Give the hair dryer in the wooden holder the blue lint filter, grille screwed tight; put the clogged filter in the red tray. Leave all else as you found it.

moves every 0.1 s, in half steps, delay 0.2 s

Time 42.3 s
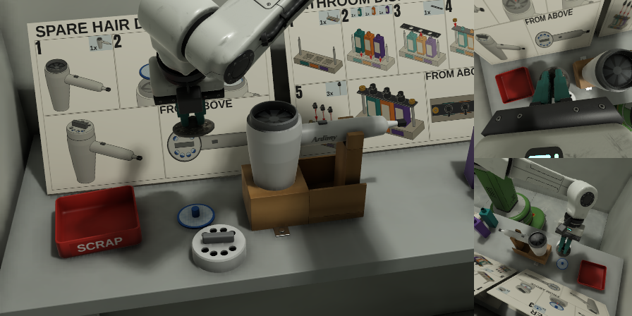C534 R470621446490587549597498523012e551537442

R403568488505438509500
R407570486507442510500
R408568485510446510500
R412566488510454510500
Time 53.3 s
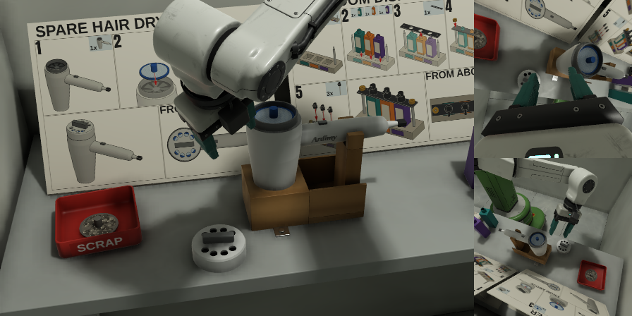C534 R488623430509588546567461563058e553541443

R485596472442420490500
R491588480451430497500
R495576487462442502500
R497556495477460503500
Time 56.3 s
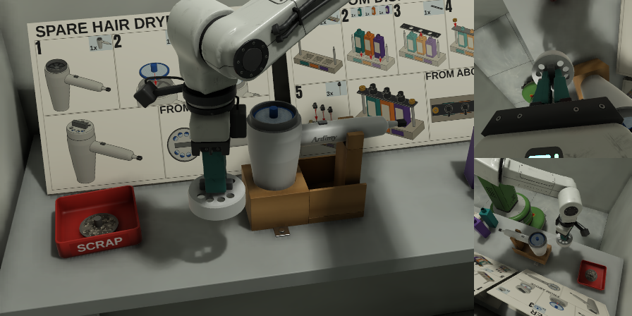C534 R485627424500600500505500600011e564539443

R523396526499516498500e540432481
R534408539499516498500e551450482
R546424553500514500500e568488487
R559452568500514500500e576508489
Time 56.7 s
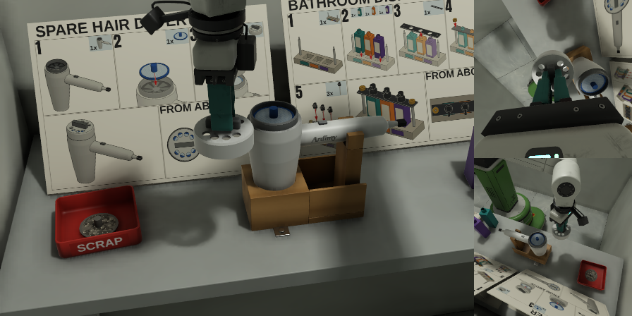C534 R491605430500600500516500599011e573525440

R565482576497512499500e570510488
R561516572499510498500
R550542555500508500500
R528546531502506499500
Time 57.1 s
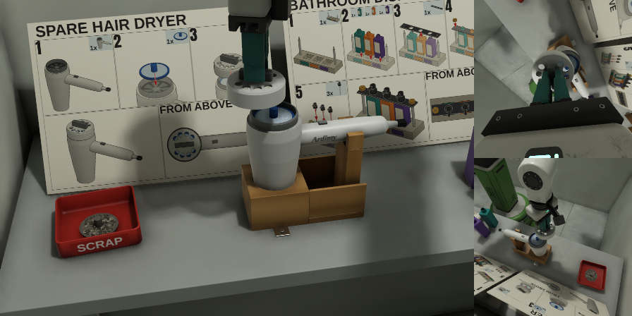C534 R503601444500600499525501597011e588528437

R510538510
R500522500
hold
hold
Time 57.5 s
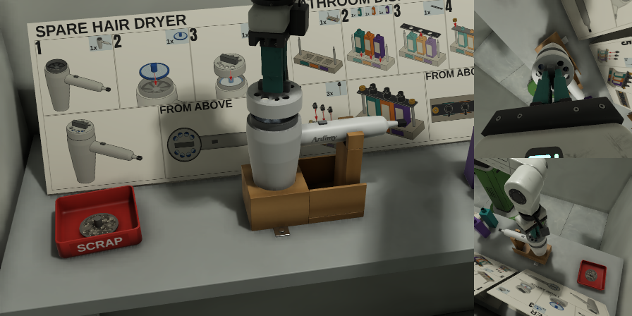C534 R507609448500600500527500596011e591533438

hold
R498502501499502503500
R497504499
R499508498
R500510500
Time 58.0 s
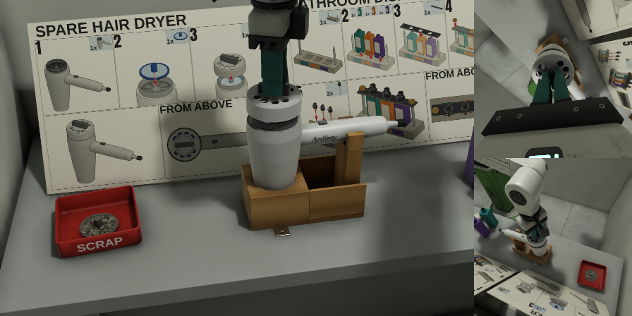C534 R507609448499600499528501596011e591534438

R500510500
R500510500
R500508500e500498500
R500500500
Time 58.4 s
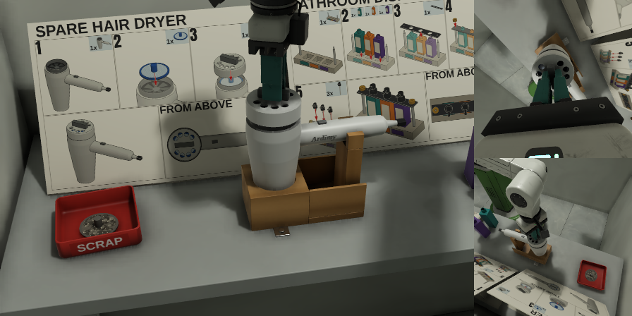C534 R507611448500600500528500596011e591535438

hold
hold
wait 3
R500500500502516499500
R500500500502538499500
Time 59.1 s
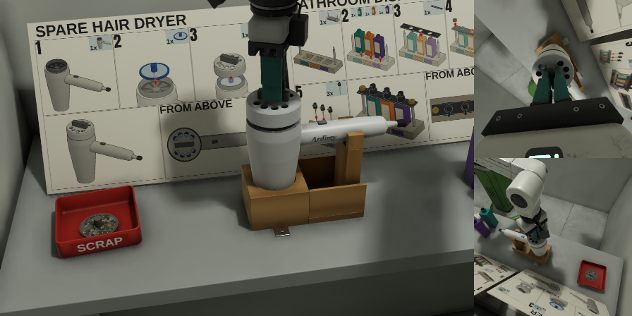C534 R507611448500600500528501596011e591534438

R502502499500566500500
R502502499500590500500
R499502498500604500500e497494499
R499502498500610500500
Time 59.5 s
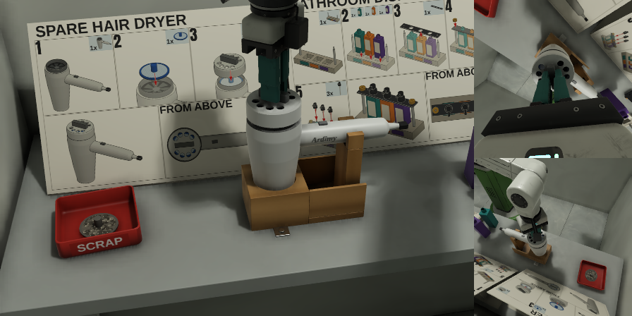C534 R507611448500600500567500574011e591534438

R500502500500612500500e499488498
R500502500500612500500
R500502500500612500500e497490499
R502502499500612500500
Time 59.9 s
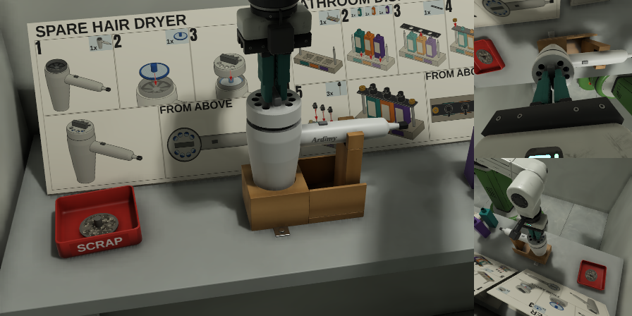C534 R507611448500600500600500501011e590532438

R502502499500612500500e496486497
R502502499500612500500
R500502500500612500500e495486498
R500502500500612500500
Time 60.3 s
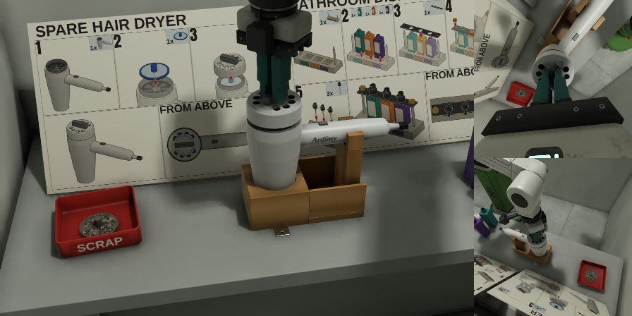C534 R507612448500600501568501427011e589530437

R500502500498608501500e496486497
R502502499498602501540
R501502497500578500540
R499502498500552500540
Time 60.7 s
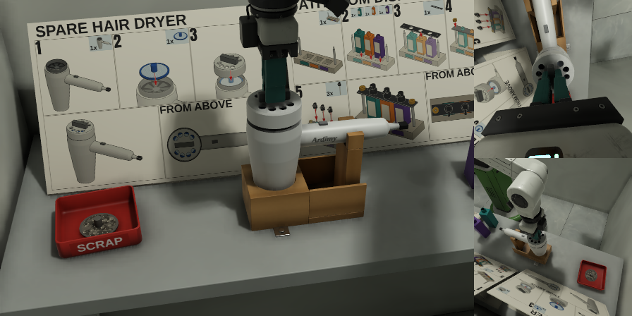C534 R507612448500600500496500400011e588527437

R500502500500526500540
R500500500500508500540
R500498500500500500532
hold
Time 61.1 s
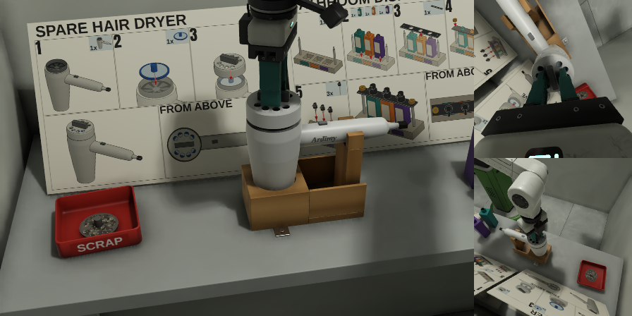C534 R507612448500600501472501404035e588527437

hold
hold
hold
hold
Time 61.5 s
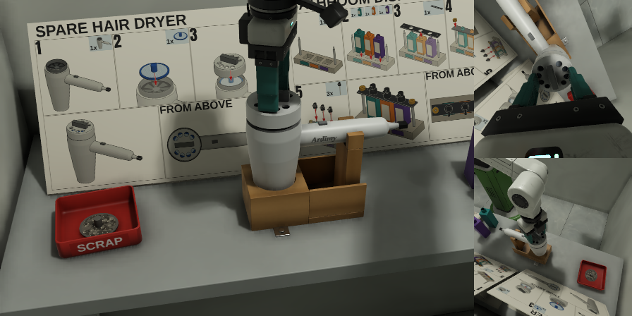C534 R507612448500600501472501404058e588527437

R502500499500460500500e502500499
R502500499500416500500
R500498500500394500500e505510502
R500498500500390500500
R500500500500388500500e504512503
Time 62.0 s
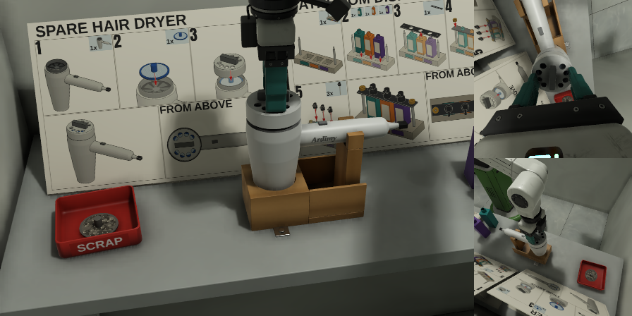C534 R507612448499600500522501402058e589528437

R500502500500388500500
R500500500502388499500e501510502
R500498500502388499500
R500498500502386499500e501510502
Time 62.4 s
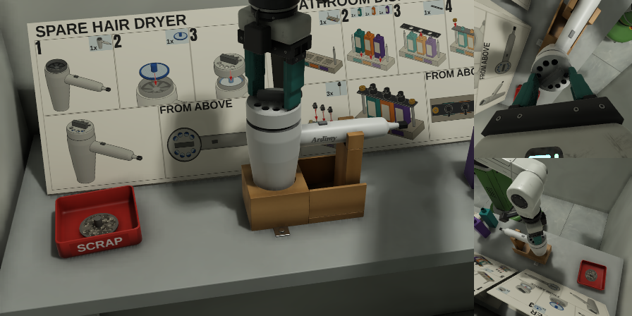C534 R507612448500600500586500450058e590531438

R500500500500386500500
R502500499500388500500e503508501
R500500500500388500482
R500500500500388500500e501510502
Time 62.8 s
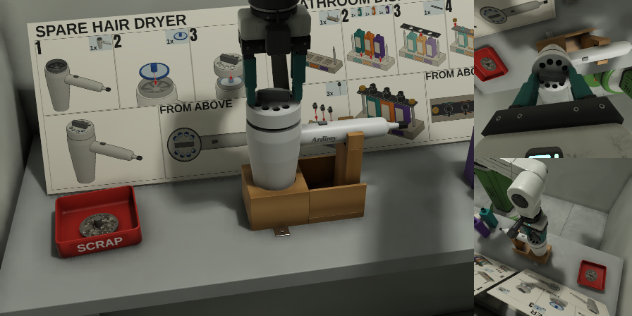C534 R507612448500600500595500531058e590533438

R500500500500390500462
R500498500502404499500e503506501
R500500500500428500460
R500500500500474500462
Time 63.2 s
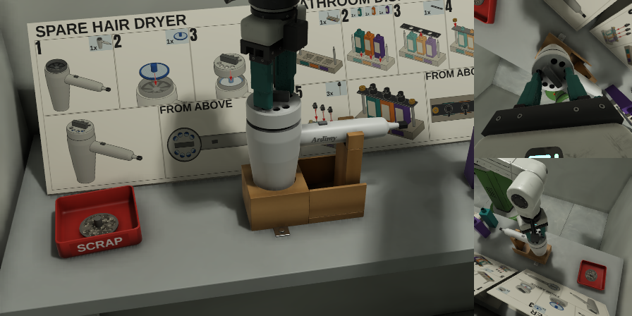C534 R507612448500600500546500589037e591535438

R500500500500520500500
R500500500500562500500e497490499
R500500500500592500500
R500500500500606500500e499488498
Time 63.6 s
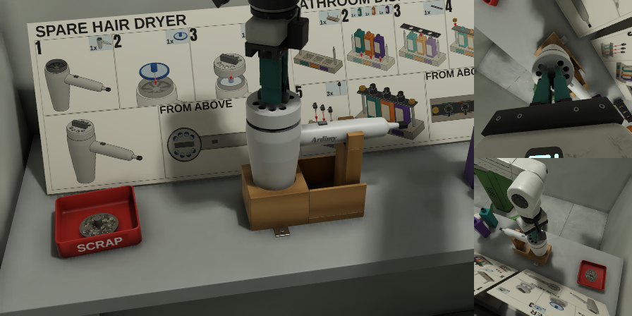C534 R507612448500600500552500585011e591535438

R500500500500610500500
R500500500500612500500e499488498
R500500500500612500500
R502500499500612500500e495488498
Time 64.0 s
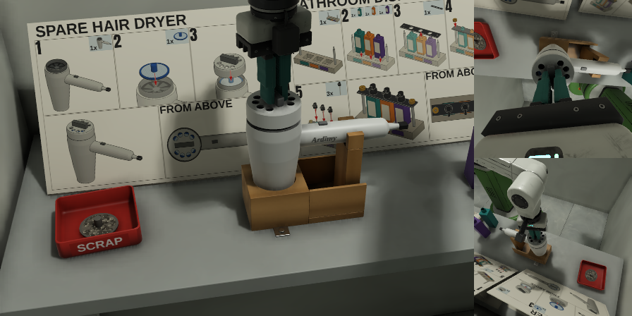C534 R507612448500600500598500522011e590533438

R502500499500612500500
R500500500500612500500e496486497
R500500500500612500500
R500500500500612500500e496486497
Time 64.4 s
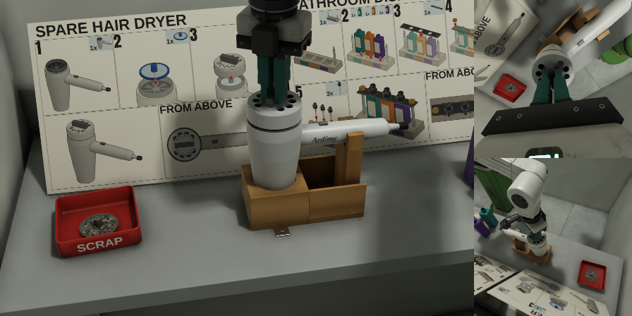C534 R507612448500600500582500443011e590531438

R500500500500612500500
R500500500500610500500e495486498
R500500500500602500540
R502500499500578500540
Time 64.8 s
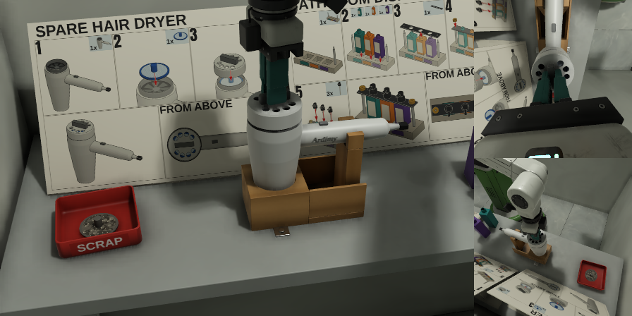C534 R507612448500600500524500403011e589529437

R502500499500552500540
R502500499500526500540
R500500500500508500540
R500500500500500500540e497494499
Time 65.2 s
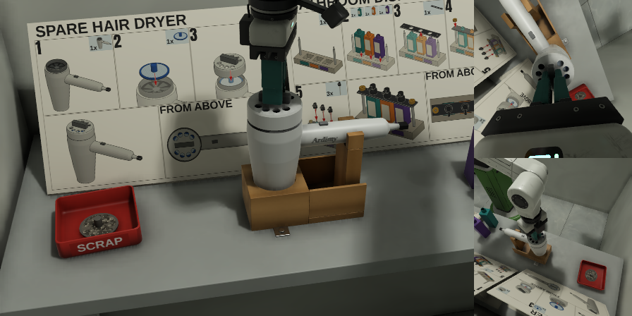C534 R507612448500600500472500404018e589528437

hold
R500498500
hold
hold
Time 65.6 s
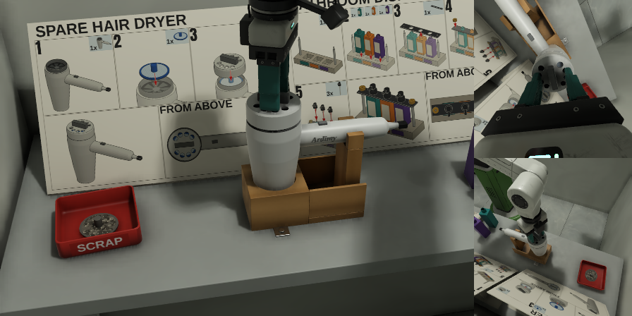C534 R507612448499600500472500404054e588527437

hold
R500500500500458500500
R500500500500416500500e501508502
R500500500500396500500
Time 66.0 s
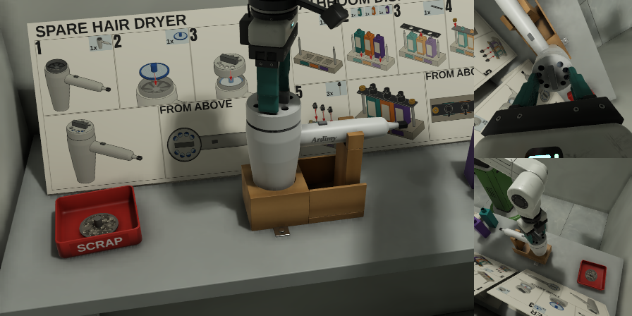C534 R507612448500600500483500401058e588527437

R500500500502390499500
R501500502502388499500e505512502
R500498500500388500500
R500498500500388500500e503508501
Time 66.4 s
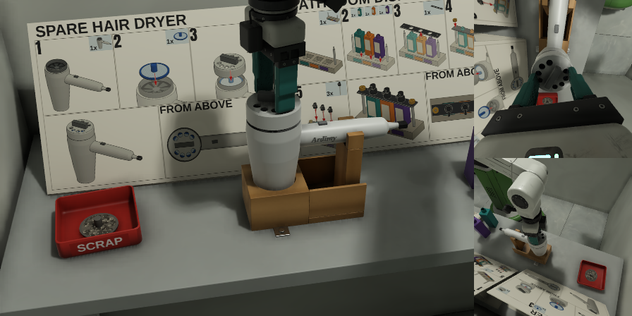C534 R507612448500600501559501419058e589530438

R500500500500386500500
R500500500502386499500e501508502
R500500500502388499500
R500500500500388500500e503508501
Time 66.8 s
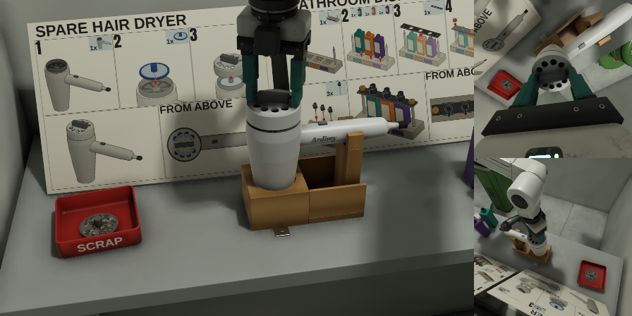C534 R507612448500600500599500490058e590532438

R500500500500388500482
R500498500500388500500e503508501
R500500500500390500462
R500500500500404500500e503506501
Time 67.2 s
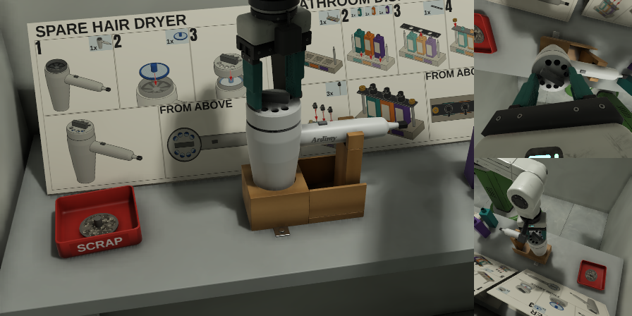C534 R507612448500600500581500558058e590534438

R500500500500428500460
R500498500500474500460
R500500500500520500460
R502500499500562500500e499490498
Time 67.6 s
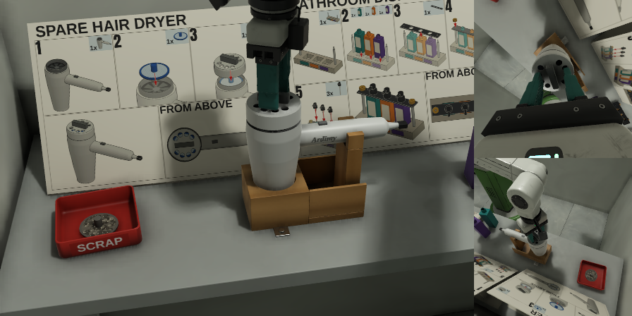C534 R507612448500600500534500594032e591536438

R502500499500592500500
R500500500500606500500
R500500500500610500500e497490499
R500500500500612500500
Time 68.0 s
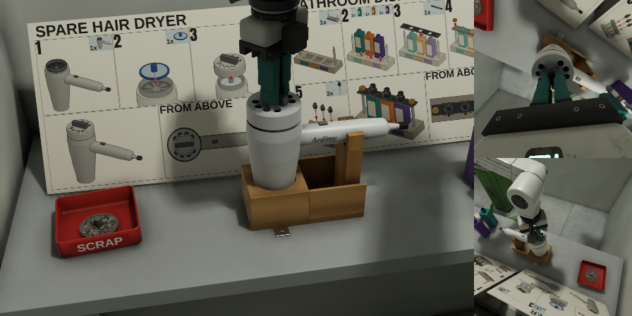C534 R507613448500600500581500559011e591535438

R500500500500612500500e499488498
R500500500500612500500
R500500500500612500500e495488498
R500500500500612500500
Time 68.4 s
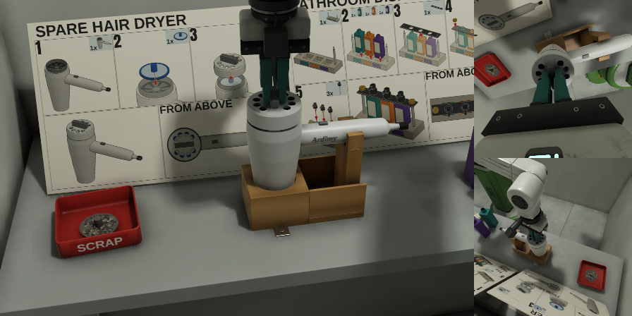C534 R507613448500600500598500481011e590532438

R500500500500612500500e495488498
R500500500500612500500
R502500499500612500500e496486497
R502500499500610500500
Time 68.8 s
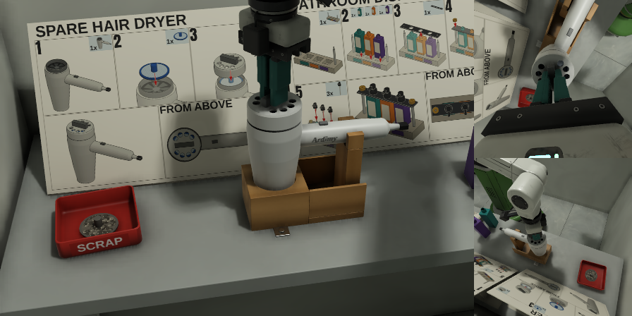C534 R507613448499600500552500415011e589530438

R500500500500602500540
R500500500500578500540e493490499
R500500500500552500540
R502500499500526500540
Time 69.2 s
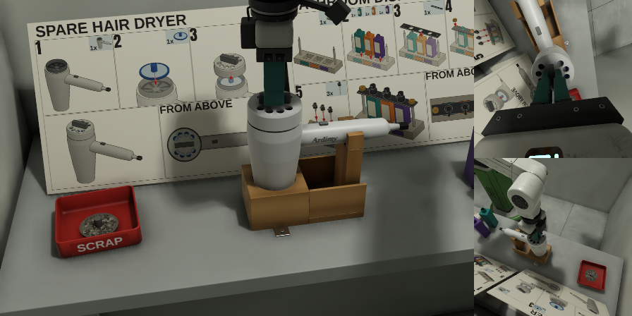C534 R507613448499600501483500401011e589528437

R502498499500508500538
R500498500
hold
hold
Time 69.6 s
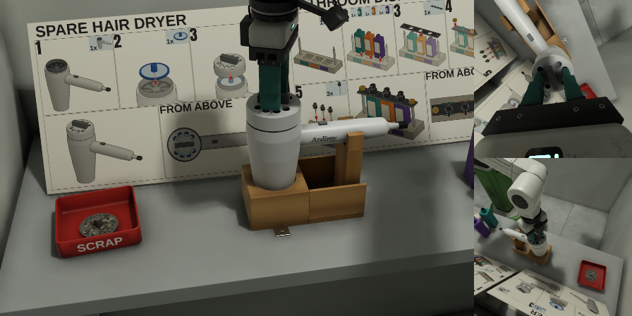C534 R507613448499600501471500404047e589527437

hold
hold
R500500500500458500500
R500500500500416500500e501508502
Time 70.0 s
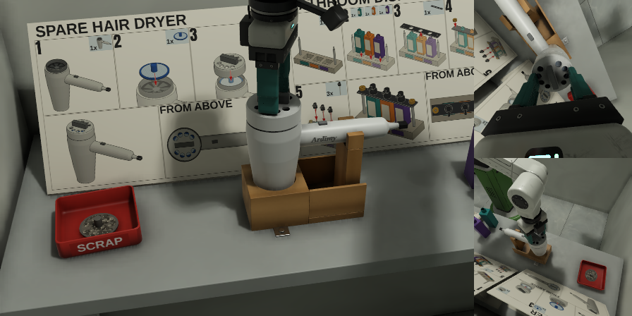C534 R507613448499600501472500404058e588527437

R501500502500394500500
R500498500502390499500
R500500500502388499500e501510502
R500500500500388500500
